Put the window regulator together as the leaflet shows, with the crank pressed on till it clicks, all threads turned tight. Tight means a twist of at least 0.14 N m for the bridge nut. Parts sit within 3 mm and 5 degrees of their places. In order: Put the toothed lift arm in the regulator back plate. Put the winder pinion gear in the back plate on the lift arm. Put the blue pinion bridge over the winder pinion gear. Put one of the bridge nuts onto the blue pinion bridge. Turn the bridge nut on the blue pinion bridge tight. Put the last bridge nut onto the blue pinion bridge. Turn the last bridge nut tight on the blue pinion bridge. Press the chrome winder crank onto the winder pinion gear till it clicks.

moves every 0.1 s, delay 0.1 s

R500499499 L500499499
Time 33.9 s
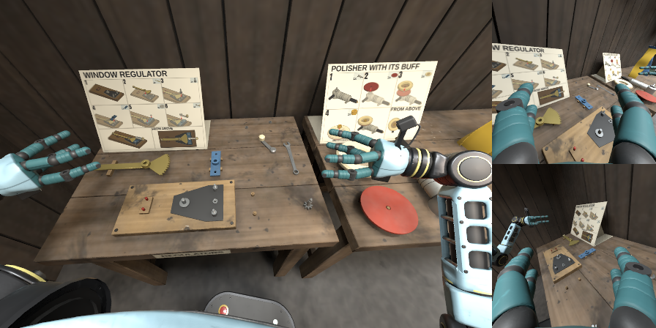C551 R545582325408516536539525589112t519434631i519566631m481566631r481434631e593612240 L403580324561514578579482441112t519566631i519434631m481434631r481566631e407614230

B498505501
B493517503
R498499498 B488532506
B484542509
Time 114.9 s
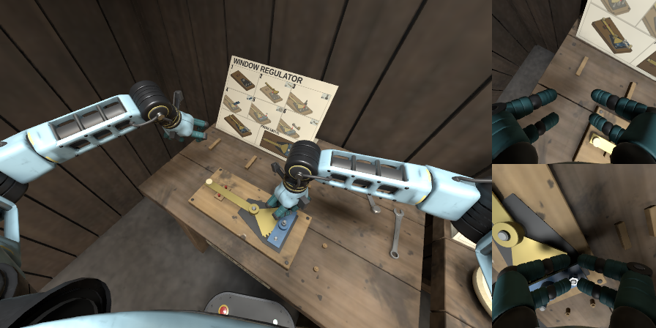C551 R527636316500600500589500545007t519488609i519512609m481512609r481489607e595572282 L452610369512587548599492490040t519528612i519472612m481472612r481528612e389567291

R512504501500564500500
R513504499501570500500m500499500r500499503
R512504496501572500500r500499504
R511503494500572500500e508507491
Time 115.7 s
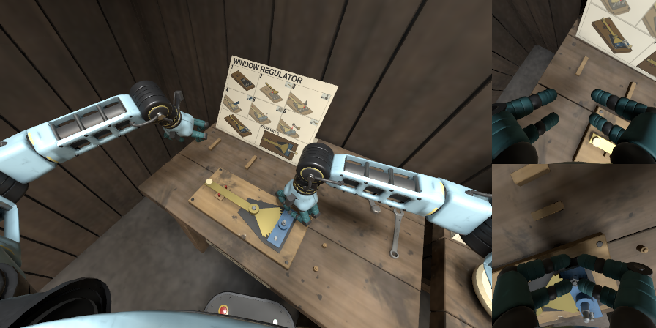C551 R533636315499600500551501414007t519488609i519512609m481512609r481490607e600576276 L452610369512587548599492490040t519528612i519472612m481472612r481528612e389567292

R502499491500548499500r500497506
R501495495499521499500
R500495502499484499500r500497505
R499496507500454499500
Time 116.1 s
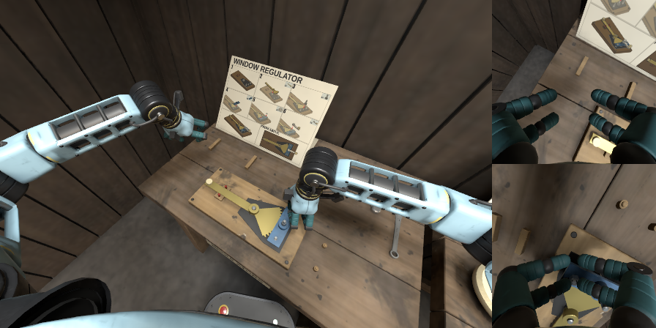C551 R534635311500600500492500400007t519488609i519512609m481511610r481488611e601579274 L452610369512587548599492490040t519528612i519472612m481472612r481528612e389567292

R498498509500436500500m500500499r500501498
R496499509500430500500r500502497
R494499508500429500500m500501499r500502496
R492500506501429500500
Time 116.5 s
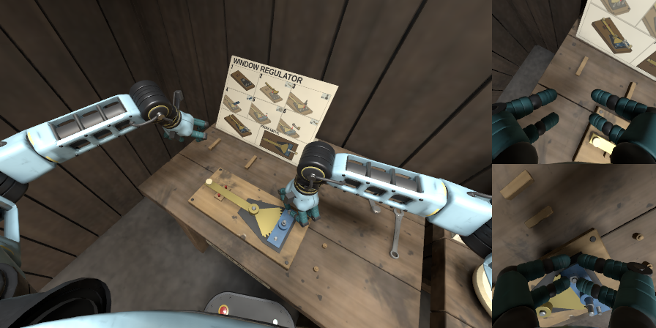C551 R533634314500600500554500416007t519488609i519512609m481510609r481488612e599576277 L452610369512587548599492490040t519528612i519472612m481472612r481528612e389567291

R490500504501430501500
R489499502500429501500
R489499499500429500500
R491500497500433500500
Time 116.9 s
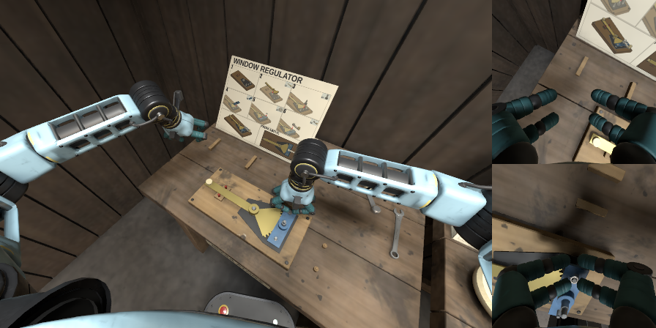C551 R529634316500600500599500487007t519488609i519512609m481511609r481489609e596573280 L452610369512587548599492490040t519528612i519472612m481472612r481528612e389567291

R493505497501454500500
R498509498500481500500
R504508500500517501500
R508505501500546501500e505504495
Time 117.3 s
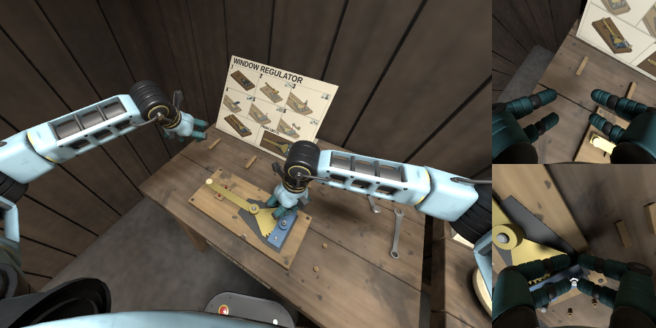C551 R527635316501600500589499546007t519488609i519512609m481511609r481489608e594572282 L452610369512587548599492490040t519528612i519472612m481472612r481528612e389567291

R511504500501564501500
R513504498500571500500m500500502r500499502
R512504496500572500500
R511504494500572500500m500500503r500499503
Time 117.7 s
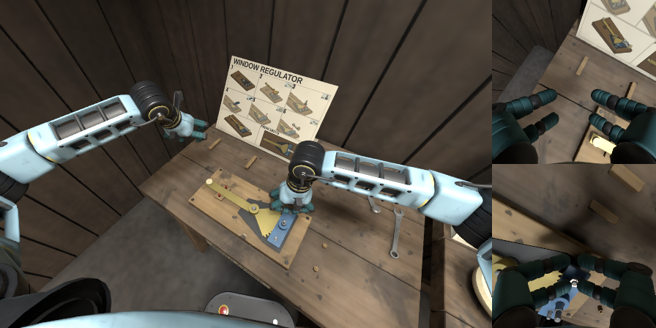C551 R529636317500600500599500484007t519488609i519512609m481511608r481489607e596574280 L452610369512587548599492490040t519528612i519472613m481472612r481528612e389567291

R510504491500572499500
R508503490500572499500
R505503489500573499500m500500503r500500502
R503502488500569499500
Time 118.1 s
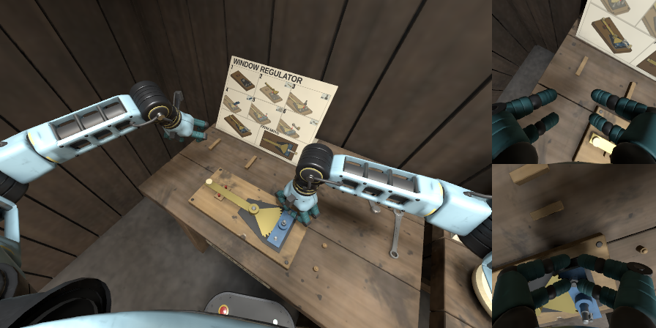C551 R533636314500600500542500409007t519488609i519512609m481511609r481488609e600578275 L452610369512587548599492490040t519528612i519472612m481472612r481528612e389567291

R502498491500548499500
R501494496500521499500
R500494502500484500500r500502500
R499496506500455500500
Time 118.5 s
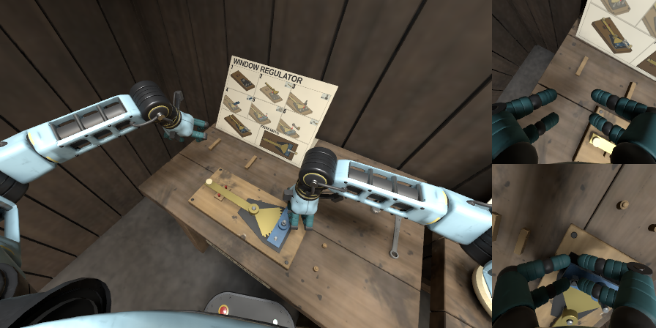C551 R534635311500600500492500400007t519488609i519512609m481512610r481487611e600579274 L452610369512587548599492490040t519528612i519472612m481472612r481528612e389567291

R498498508500437500500m500499499r500501499
R496499509500431500500
R494500508500430500500r500500499
R492499507501429500500m500500499r500500499
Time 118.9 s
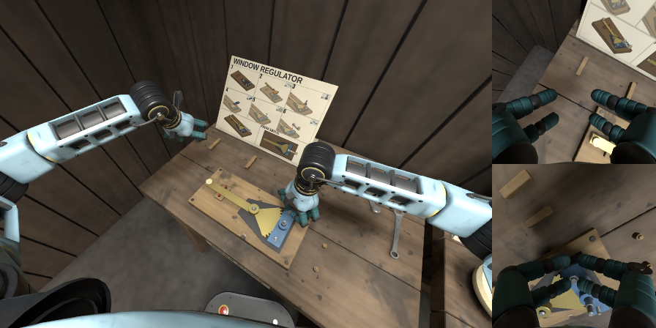C551 R533634314500600500554500416007t519488609i519512609m481511610r481489610e599577276 L452610369512587548599492490040t519528612i519472612m481472612r481528612e388567291

R491499504501429500500
R489499502501429500500
R489500499500429500500
R490500497500433500500
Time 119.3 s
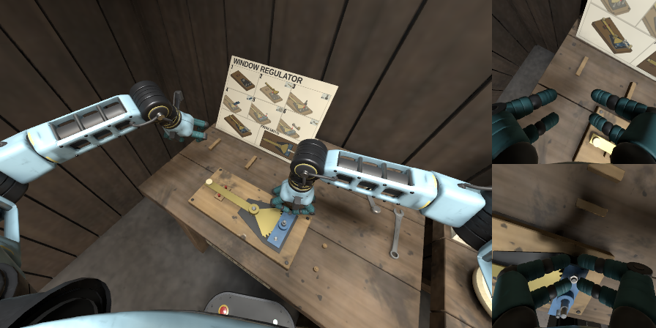C551 R529634316500600500599500487007t519488609i519512609m481511609r481489609e596574280 L452610369512587548599492490040t519528612i519472612m481472612r481528612e389567291

R493499497500453501500
R497499498
hold
R501500499500499500500
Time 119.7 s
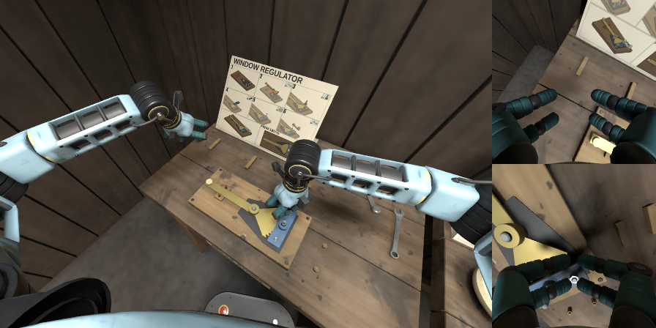C551 R526634316500600500588500548007t519488609i519512609m481511609r481489609e595572281 L452610369512587548599492490040t519528612i519472612m481472612r481528612e389567291

hold
hold
R501505499
R502509499500504500500
R505508500500524500500
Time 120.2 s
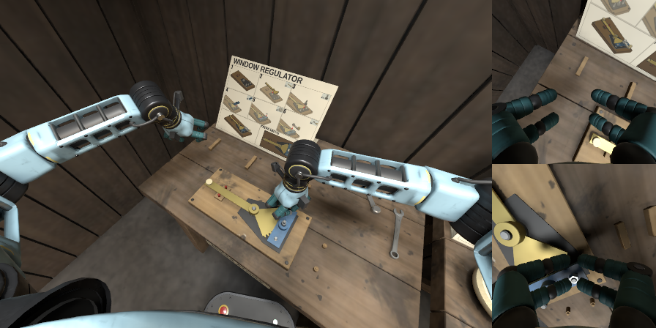C551 R527635316500600500588500548007t519488609i519512609m481511609r481489609e595572281 L452610369512587548599492490040t519528612i519472612m481472612r481528612e389567291

R509505501500548500500e504504496
R512505501500564500500r500499502
R513504499500570500500r500499503
R512504496501571500500
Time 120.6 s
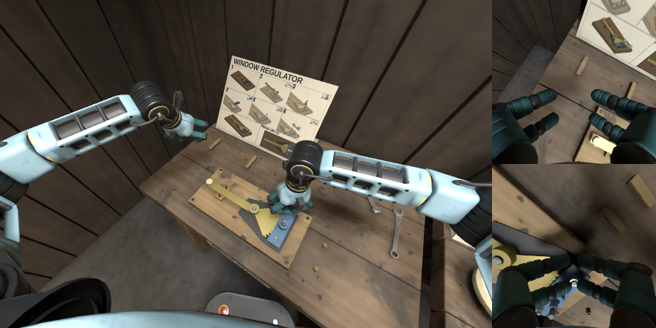C551 R529636317500600500600500505007t519488609i519512609m481511608r481489607e596573281 L452610369512587548599492490040t519528612i519472612m481472612r481528612e389567292

R511504494501572500500r500499504
R510504492501572500500r500498504
R508504490500572500500m500500501r500498505
R506504488500572499500
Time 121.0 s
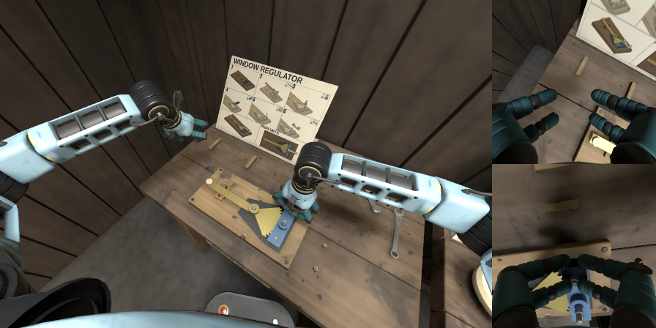C551 R532636315499600500568501427007t519488609i519512609m481512609r481490607e599576277 L452610369512587548599492490040t519528612i519472612m481472612r481528612e389567292

R504503488499568499500
R502499491499547499500r500497506
R501495495500520499500
R501495501500483499500m500499501r500496505
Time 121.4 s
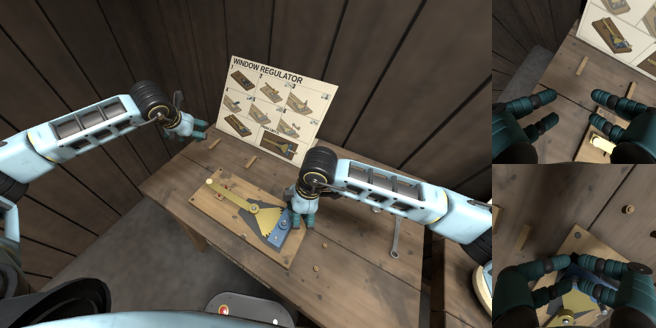C551 R534635312499600500496500400007t519488609i519512609m481512609r481490609e601580274 L452610369512587548599492490040t519528612i519472612m481472612r481528612e389567292

R499496506500455500500r500498502
R497498509500437500500m500499500r500501498
R495499509500431500500r500502497
R494500508500429500500m500500499r500502496
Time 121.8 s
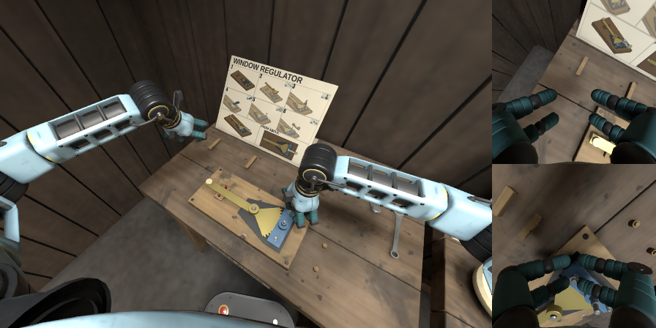C551 R533634313500600500534500406007t519488609i519512609m481511610r481487613e600578275 L452610369512587548599492490040t519528612i519472612m481472612r481528612e388567291

R492499506500429500500
R491499504501429500500
R490499502501429500500
R489500499501429500500
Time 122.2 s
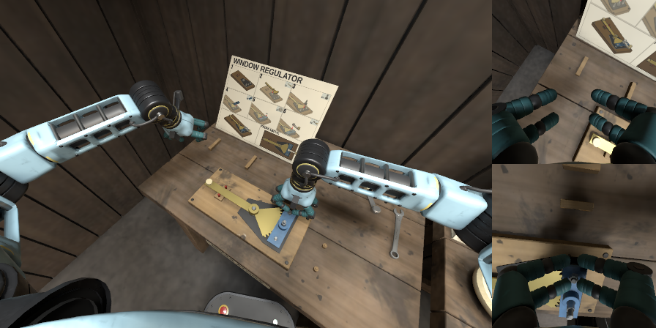C551 R531634316500600500594500466007t519488609i519512609m481511609r481489609e597575279 L452610369512587548599492490040t519528612i519472612m481472612r481528612e389567291

R490500498500433500500
R493505497500453500500
R498508498500481501500
R504508499500517501500
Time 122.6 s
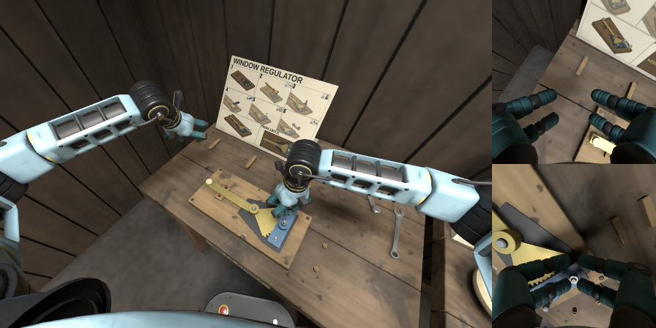C551 R527635316501600500590499543007t519488609i519512609m481511609r481489609e595573281 L452610369512587548599492490040t519528612i519472612m481472612r481528612e389567291

R509505501500546501500
R512505500500564500500m500500501r500499502e506505494
R513504498500571500500r500499503e507507492
R512504496500572500500e508508491
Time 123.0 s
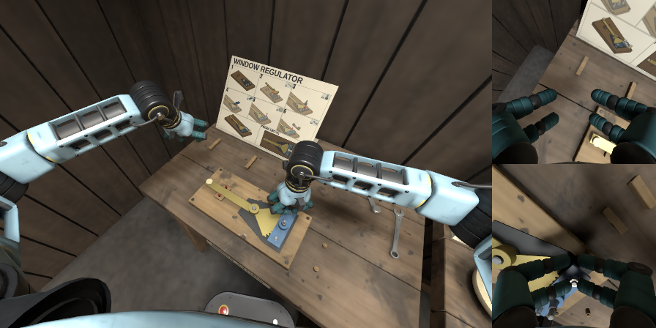C551 R529636317500600500600500506007t519488609i519512609m481511608r481489607e596574280 L452610369512587548599492490040t519528612i519472612m481472612r481528612e389567291

R511504493500572500500m500500502r500499504
R510504491501572499500
R508504489500573499500r500498505
R506504488500573499500m500500502
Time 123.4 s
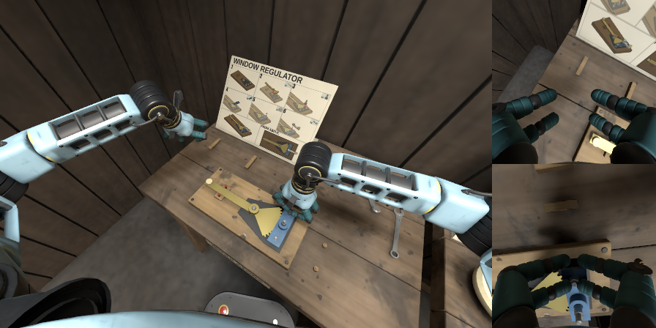C551 R532636315499600500569500428007t519488609i519512609m481512608r481489607e599576277 L452610369512587548599492490040t519528612i519472612m481472612r481528612e389567291

R504503488500568499500r500498505
R502500491500548499500
R501496495500521499500r500498505
R500496501500484499500
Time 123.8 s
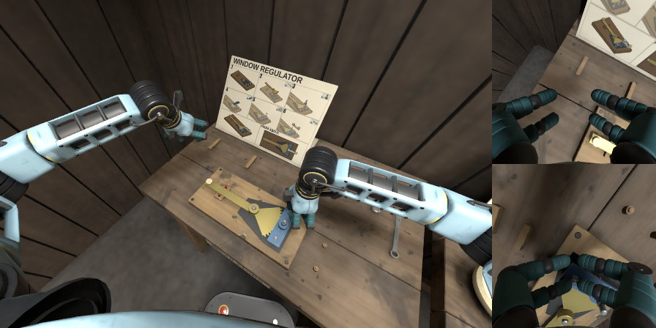C551 R534635312499600500497500400007t519488609i519512609m481512609r481489609e600580274 L452610369512587548599492490040t519528612i519472612m481472612r481528612e389567292

R499496506500455499500
R497498509500437500500m500500499r500500499
R496499509500431500500r500501497
R494499508500429500500
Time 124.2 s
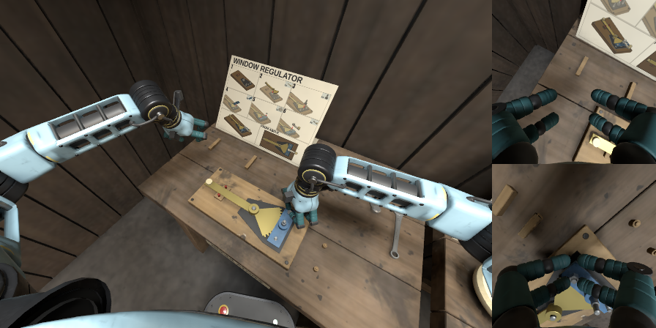C551 R533634313500600500535500406007t519488609i519512609m481512610r481487613e599578275 L452610369512587548599492490040t519528612i519472612m481472612r481528612e388567291

R492499507500429500500
R491499504500429500500
R490500502500429500500r500500499
R490500499501429501500
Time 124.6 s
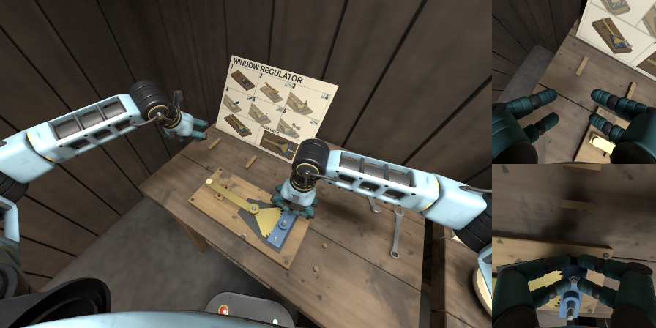C551 R530634316500600499594499466007t519488609i519512609m481512609r481488610e597575279 L452610369512587548599492490040t519528612i519472612m481472612r481528612e388567291

R490499497500434501500
R493499497500454500500
R497499498500477500500
hold
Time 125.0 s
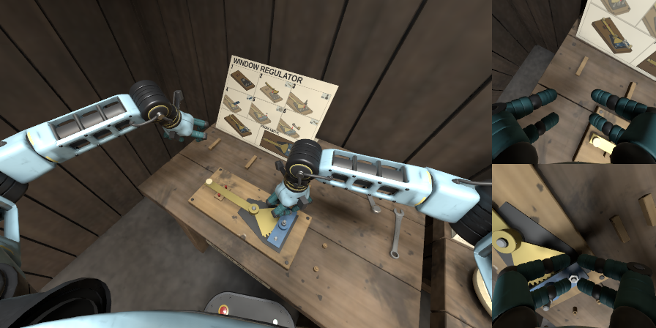C551 R527634316500600500591500543007t519488609i519512609m481512609r481489609e595573281 L452610369512587548599492490040t519528612i519472612m481472612r481528612e389567291

hold
hold
R500505499501500501500
R501509500501503501500
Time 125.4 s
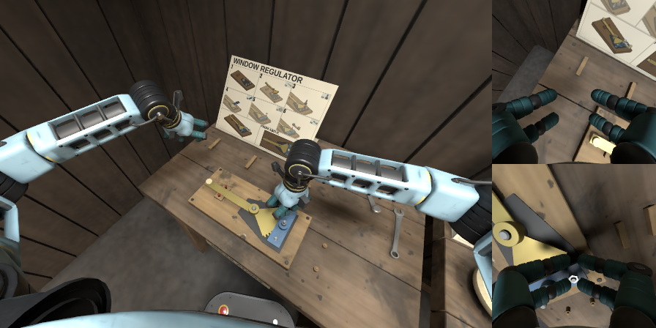C551 R527634316500600500588500548007t519488609i519512609m481512609r481489609e595572281 L452610369512587548599492490040t519528612i519472612m481472612r481528612e388567291

R504509500500523500500
R509505501500547500500
R512504501500564500500
R513504499500570500500m500499501r500499503
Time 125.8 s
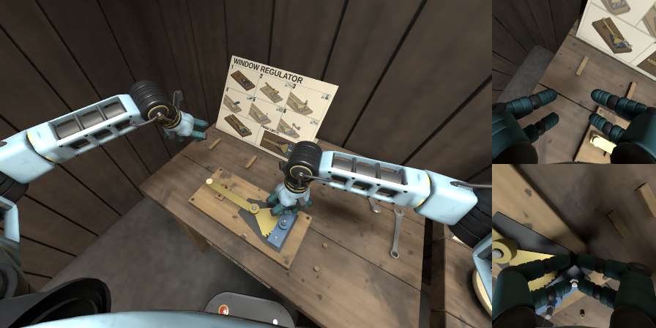C551 R528636317500600500599500516007t519488609i519512609m481512608r481489607e595574281 L452610369512587548599492490040t519528612i519472612m481472612r481528612e389567291

R512504496500571500500
R512503494500572500500r500499504e508508490
R510503491500572500500r500499504e508507490
R508503490500572500500
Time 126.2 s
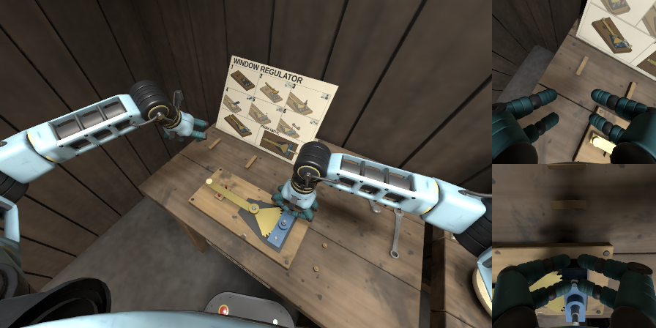C551 R532636316499600500576500435007t519488609i519512609m481512609r481489608e598577278 L452610369512587548599492490040t519528612i519472612m481472612r481528612e389567291

R505503488500572499500r500500504
R503502488500568499500m500499502r500500503
R502498491500547499500
R500494496500520500500r500501501
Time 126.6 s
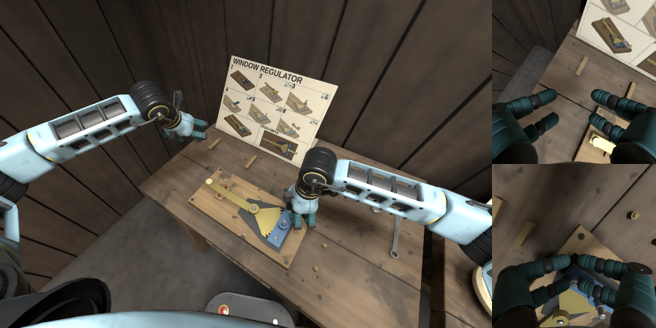C551 R534636312499600501502501400007t519488609i519512609m481512609r481487611e600580274 L452610369512587548599492490040t519528612i519472612m481472612r481528612e388567292

R500494502500484499500r500502499
R499496507500455499500m500499500r500503498
R497498509500437499500r500501498
R495499509500430500500m500500499r500500498
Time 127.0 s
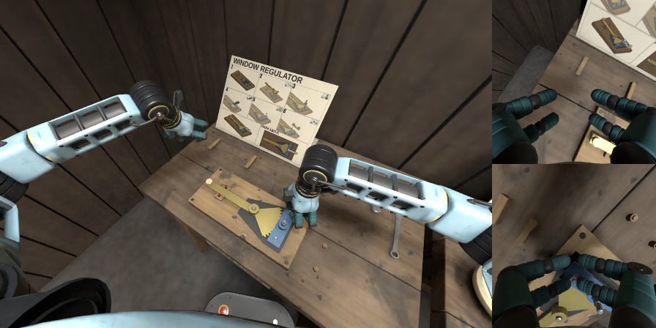C551 R533635313500600500525500403007t519488609i519512609m481511610r481489611e600579274 L452610369512587548599492490040t519528612i519472612m481472612r481528612e389567291

R493499507500429500500
R492500506501429500500r500500499
R491499504501429500500
R490499502501429500500
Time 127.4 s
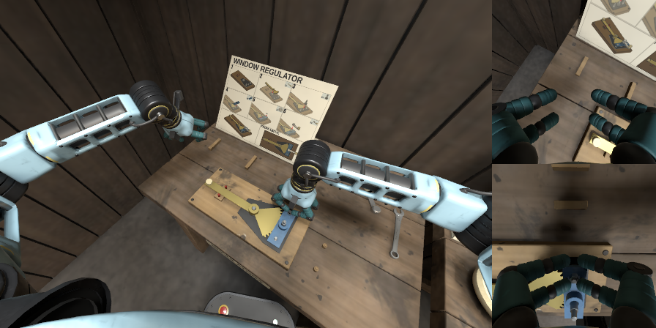C551 R531635316500600500590500456007t519488609i519512609m481511609r481489609e598576278 L452610369512587548599492490040t519528612i519472612m481472612r481528612e389567291

R489499499500429500500
R490500498500433500500
R493504497500453500500
R498508498500481501500
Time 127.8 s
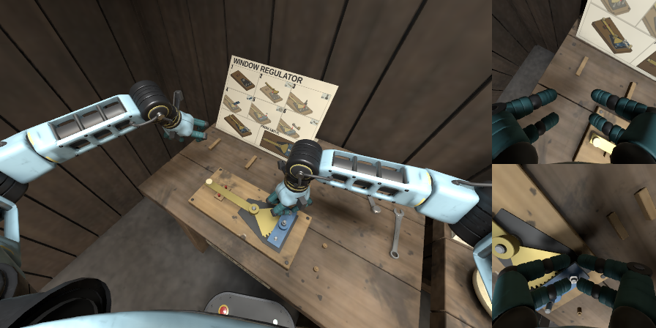C551 R527635316500600500592500538007t519488609i519512609m481511609r481489609e595573281 L452610369512587548599492490040t519528612i519472612m481472612r481528612e389567291

R504508500500518501500
R509506500500547501500m500501500
R511505500500564500500
R512504498500570500500m500501502
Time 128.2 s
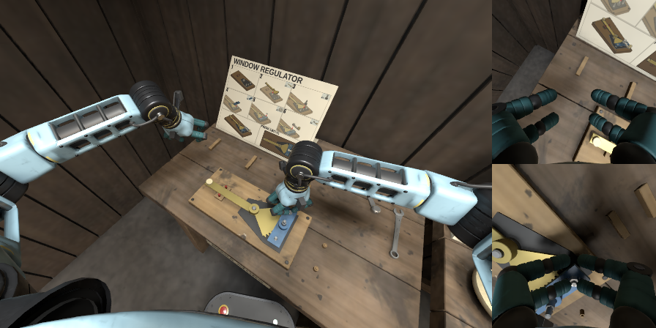C551 R528636317500600500599500516007t519488609i519512609m481511607r481489608e595574281 L452610369512587548599492490040t519528612i519472612m481472612r481528612e389567291

R512504495501572500500
R512504493501572500500m500500503r500499503
R510504491500572500500
R508504489500572500500e506508491
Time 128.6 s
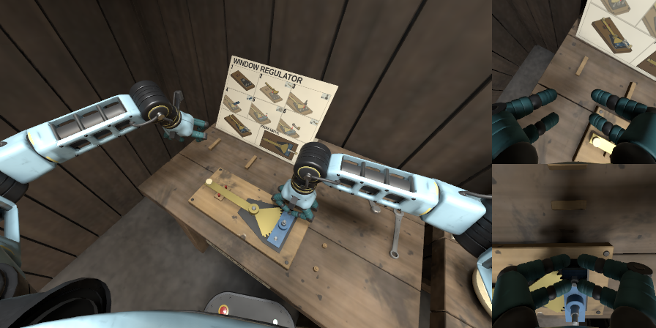C551 R532636316499600500577501436007t519488609i519512609m481511607r481489608e598577277 L452610369512587548599492490040t519528612i519472612m481472612r481528612e389567291

R505504488500573500500m500501504
R503503488499569499500
R502499492499548499500r500499503
R501496496499521499500
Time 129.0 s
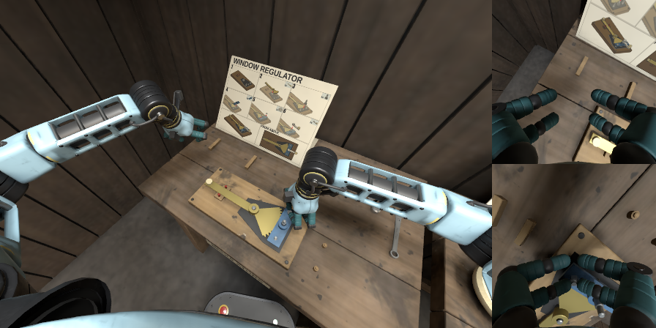C551 R533636312499600501503501400007t519488609i519512609m481512610r481489608e600580274 L452610369512587548599492490040t519528612i519472612m481472612r481528612e389567292

R501495502500484499500
R499497506500455499500
R497498509501437500500m500499499r500501499
R496499509501431500500m500499498r500501498
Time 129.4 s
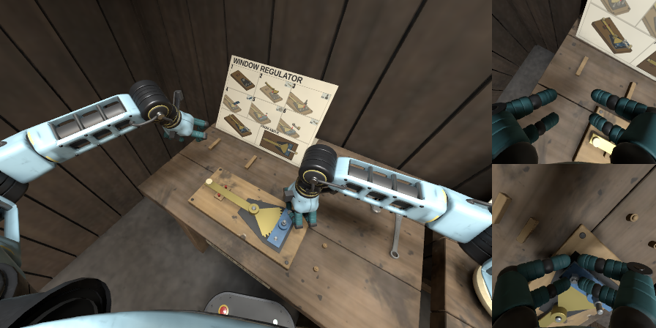C551 R533635313500600500535500406007t519488609i519512609m481512611r481488611e599579275 L452610369512587548599492490040t519528612i519472612m481472612r481528612e388567291

R494499508501429500500
R492500506500429500500
R490499504501429500500m500500499
R490499501501429500500
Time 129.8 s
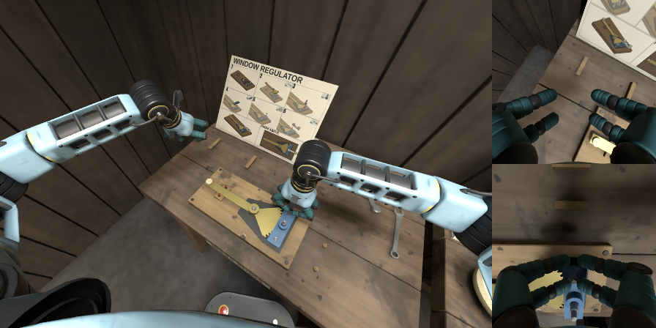C551 R530635316500600500594500466007t519488609i519512609m481511610r481489609e597576278 L452610369512587548599492490040t519528612i519472612m481472612r481528612e388567291

R489499499501429500500
R491500497500433500500
R493500497500454500500
R497499498500477500500
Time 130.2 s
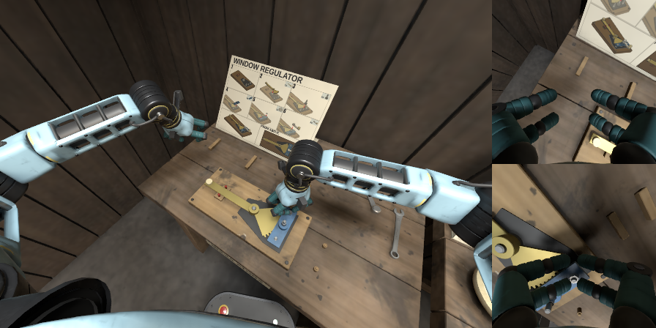C551 R527635316500600500592500538007t519488609i519512609m481511609r481489609e595574281 L452610369512587548599492490040t519528612i519472612m481472612r481528612e389567291

hold
hold
R501500499
R501501499
R501505499
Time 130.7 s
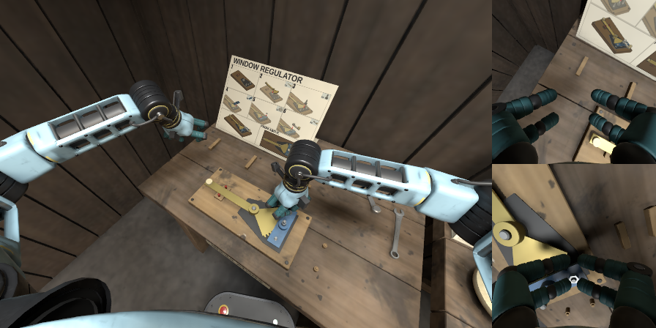C551 R527635316500600500587500549007t519488609i519512609m481511609r481489609e595573281 L452610369512587548599492490040t519528612i519472612m481472612r481528612e389567291

R501508500500504500500
R504507500500524500500
R509505501500547500500
R512504501500564501500r500499502
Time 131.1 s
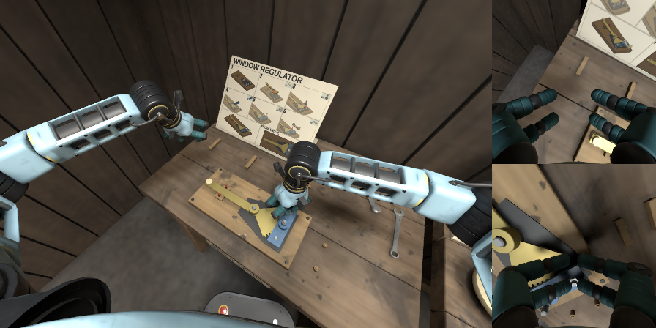C551 R528636316500600500597500526007t519488609i519512609m481512608r481489607e595575281 L452610369512587548599492490040t519528612i519472612m481472612r481528612e389567292

R513503499500570500500
R512502496500572500500r500499503
R511502494500572500500
R510502492500572500500m500499501
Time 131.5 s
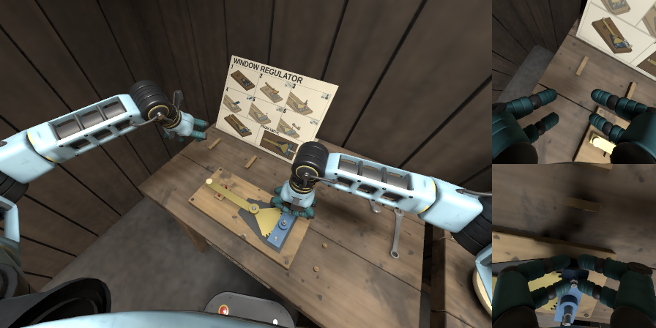C551 R531636316499600500582501443007t519488609i519512609m481512609r481488609e598578277 L452610369512587548599492490040t519528612i519472612m481472612r481528612e389567291

R508502490500571499500r500501502
R506502488500571499500r500501501
R503501489500568499500
R502498492500548500500e502504496
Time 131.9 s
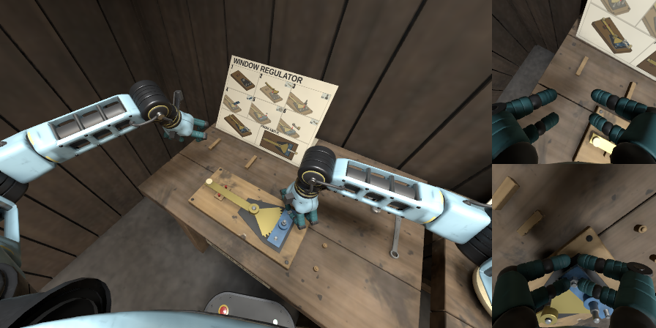C551 R533636313499600500521501402007t519488609i519512609m481512609r481488610e600580274 L452610369512587548599492490040t519528612i519472612m481472612r481528612e389567291

R501494496500521500500r500502500
R500494502500484499500
R499496506500454499500m500498500r500502499
R497498508500436500500m500499500r500500499
